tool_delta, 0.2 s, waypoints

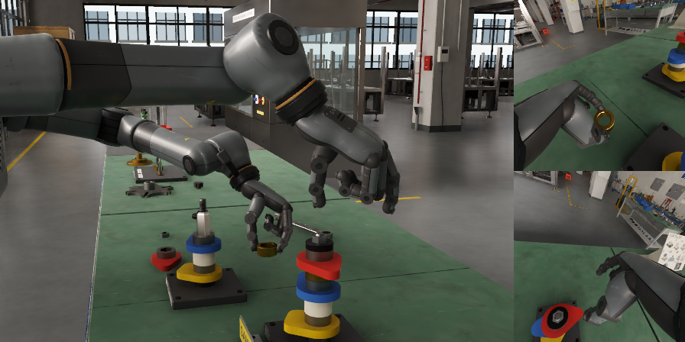R 123 176 678, 5 97 25, 93 5 -37, 48, tips 17 2 123, 27 90 125, 6 43 75, -13 40 67. L 24 354 1027, -8 89 -45, -100 -7 5, 20, tips 14 -19 123, 25 -67 125, 6 -44 63, -13 -41 57. Base. Camera 415, 0 20 98, 100 0 0

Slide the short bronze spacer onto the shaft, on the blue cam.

R500499500500500500499t500500500i501500500m500500500r500500500 L527528465499500500486t506474493i498527489m500499500r500500500
